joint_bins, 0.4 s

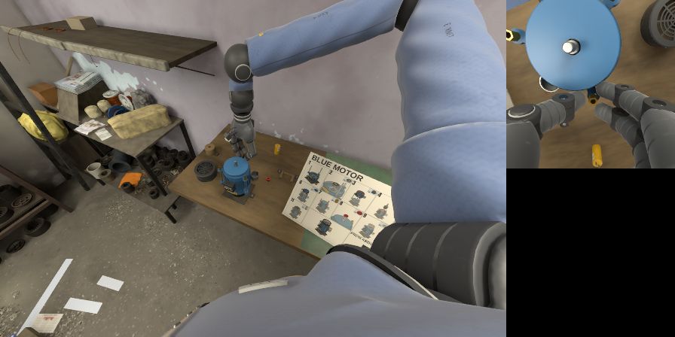R joints 114 39 -116 122 -71 9 150, 642 -175 189, 1 0 -100, 93 36 1, 11, tips 0 -17 176, 15 16 178, -15 16 178. Torso joints 750. Base. Head -20 49. Camera 130 -32 712, 61 -22 -76, -34 -94 0

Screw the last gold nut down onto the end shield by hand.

128 131 128 130 126 128 130 18 128 128 128 128 128 128 128 128 128 128 128 128 128 128 128
